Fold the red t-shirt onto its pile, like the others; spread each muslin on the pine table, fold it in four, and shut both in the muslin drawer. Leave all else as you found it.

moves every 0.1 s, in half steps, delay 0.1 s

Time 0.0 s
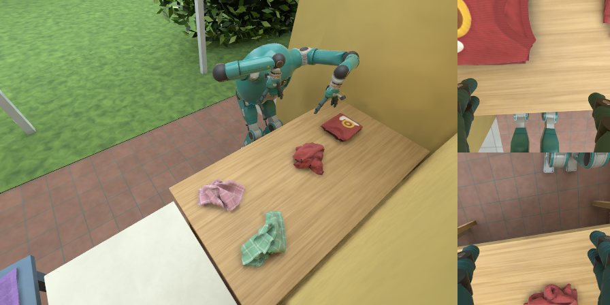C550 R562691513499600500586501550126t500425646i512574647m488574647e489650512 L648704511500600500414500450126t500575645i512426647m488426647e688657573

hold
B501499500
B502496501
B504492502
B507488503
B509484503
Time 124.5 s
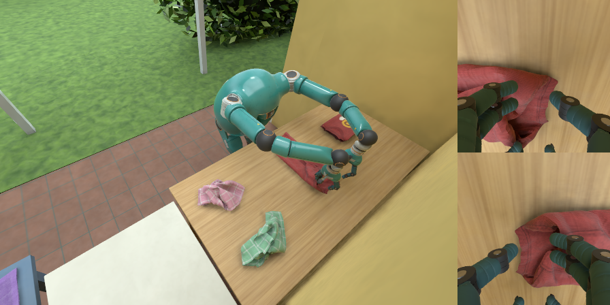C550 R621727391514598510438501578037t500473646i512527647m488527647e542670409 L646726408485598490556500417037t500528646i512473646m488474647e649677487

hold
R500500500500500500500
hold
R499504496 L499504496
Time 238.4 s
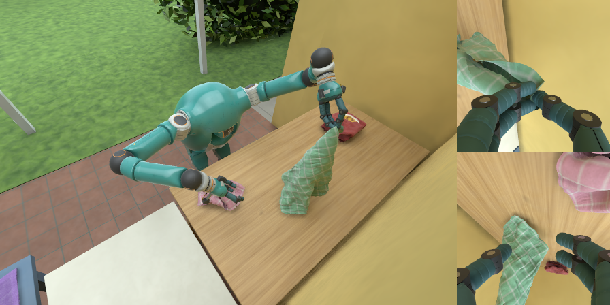C550 R509697359568571520450524583052t500465646i512534646m488534646e399666373 L596626389528566430536425444000t500507645i512495647m488496646e599637484

L505444493489488495500e475472493
L505452493490488497500
L503464495492488497500
R500500500 L503474495492488497500
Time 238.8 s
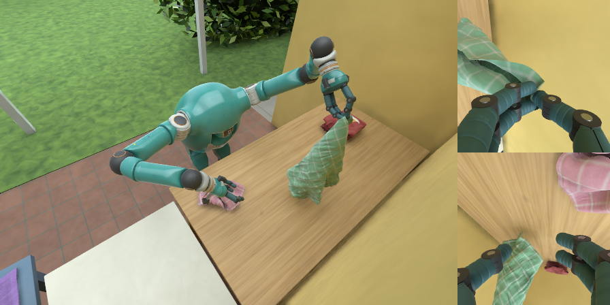C550 R509697359568571520450524583052t500465646i512534646m488534646e399666373 L597615388535560428539421453000t500507645i512495647m488496646e594631482

L502480498492484499500
L502484498492480501500
L502486498492478501500
L502486498494478501500
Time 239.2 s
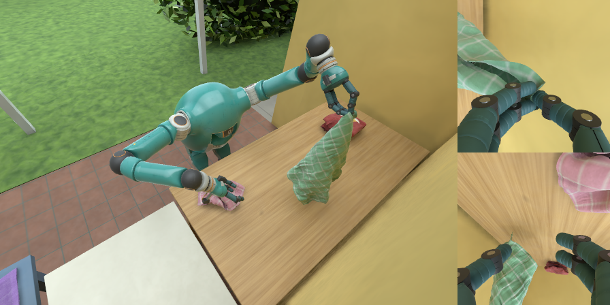C550 R509697359568571520450524583052t500465646i512534646m488534646e399666373 L598611387544556430544418463000t500507645i512495647m488496646e591629480

L504488499494476503500
L502488498494476503500
L502490500494478503500
L502490500494480503500
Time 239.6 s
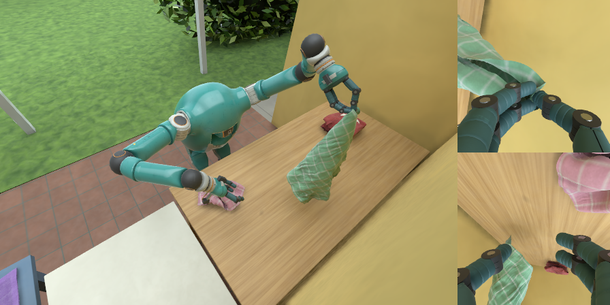C550 R509697359568571520450524583052t500465646i512534646m488534646e399666373 L599608387555554436550418475000t500507645i512495647m488496646e587626477

L504490499494478501500
L504492497494478501500
L504492499494478503500
L504492499494478503500
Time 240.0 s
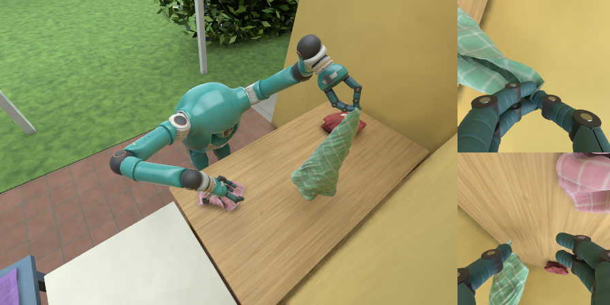C550 R509697359568571520450524583052t500465646i512534646m488534646e399666373 L600606387564552443555417487000t500507645i512495647m488496646e582624474

L504494499494478503500
L504494499494478501500
L504494501492478501500
L504496501492478503500
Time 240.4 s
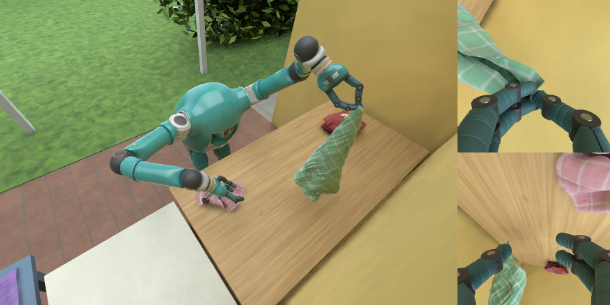C550 R509697359568571520450524583052t500465646i512534646m488534646e399666373 L601604387572550453557418500000t500507645i512495647m488496646e577622470

L504498501494478503500
L506498501494478503500
L506498499494478503500
L504498501494480503500
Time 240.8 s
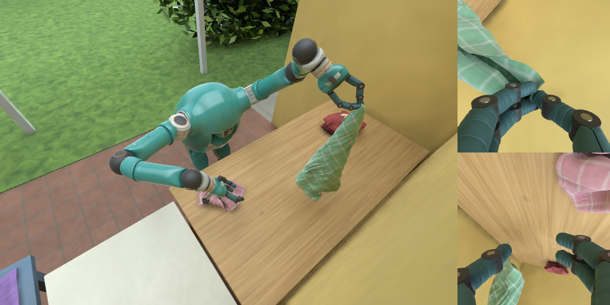C550 R509697359568571520450524583052t500465646i512534646m488534646e399666373 L602604388577550461558419512000t500507645i512495647m488496646e573621467

L502500502496488501500
hold
hold
hold
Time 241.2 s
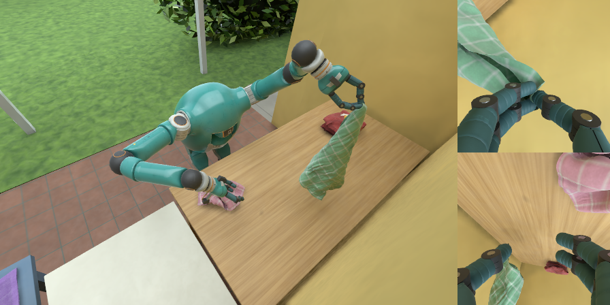C550 R509697359568571520450524583052t500465646i512534646m488534646e399666373 L603604388580550467557420520000t500507645i512495647m488496646e569621464

hold
hold
hold
hold
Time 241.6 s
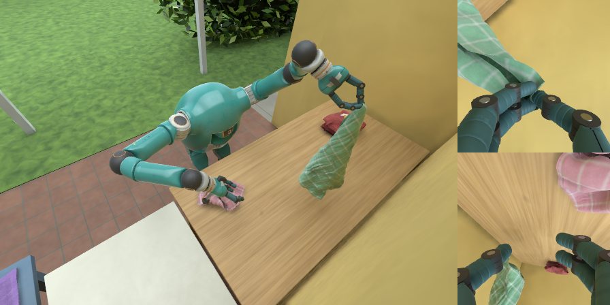C550 R509697359568571520450524583052t500465646i512534646m488534646e399666373 L603604388580550467557420519000t500507645i512495647m488496646e569621464

hold
hold
hold
hold
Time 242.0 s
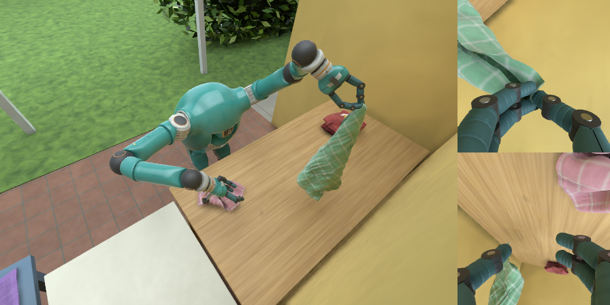C550 R509697359568571520450524583052t500465646i512534646m488534646e399666373 L603604388580550467557420519000t500507645i512495647m488496646e569621464

hold
hold
hold
hold
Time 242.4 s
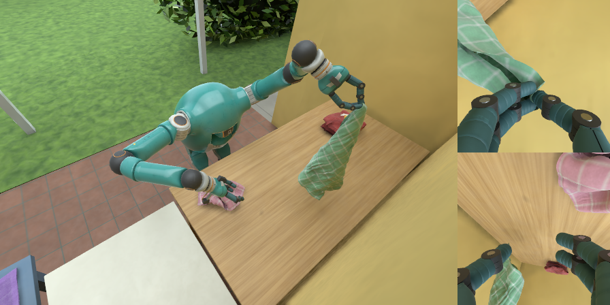C550 R509697359568571520450524583052t500465646i512534646m488534646e399666373 L603604388580550467557420519000t500507645i512495647m488496646e569621464

hold
hold
hold
hold
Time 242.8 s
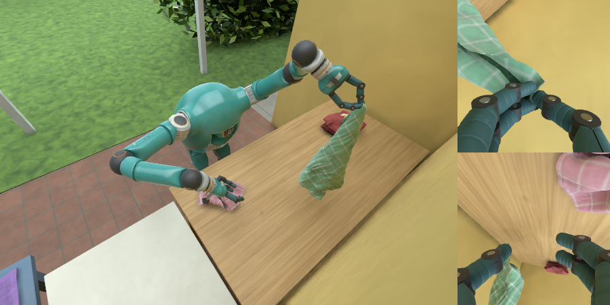C550 R509697359568571520450524583052t500465646i512534646m488534646e399666373 L603604388580550467557420519000t500507645i512495647m488496646e569621464

hold
hold
hold
hold
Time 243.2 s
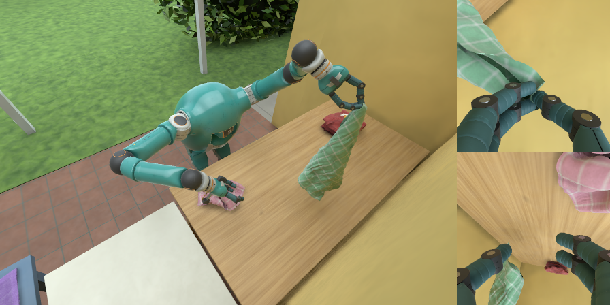C550 R509697359568571520450524583052t500465646i512534646m488534646e399666373 L603604388580550467557420519000t500507645i512495647m488496646e569621464

hold
hold
hold
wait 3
R521492523488500498500t500505500i500495500m500495500
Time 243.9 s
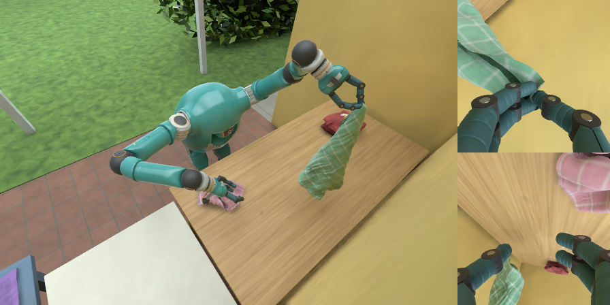C550 R509697359568571520450524583052t500465646i512534646m488534646e399666373 L603604388580550467557420519000t500507645i512495647m488496646e569621464

R543482545475500495500
R554478553469500496500t500505500i500495500m500495500e525482490
R556482551467500496500t500501500i500499500m500499500
R560482550467498496500t500506498i500496499m500496499
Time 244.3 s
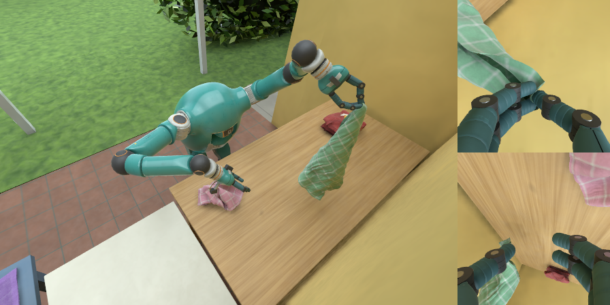C550 R518694368569572507451540577042t500470646i512529647m488529647e402664372 L603604388580550467557420520000t500507645i512495647m488496646e569621464

R559484546469498496500t500503500i500497500m500497500
R559484544469500496500t500506499i500496500m500496500
R561486544467500496500t500499501i500499501m500499501
R563488544467500496500
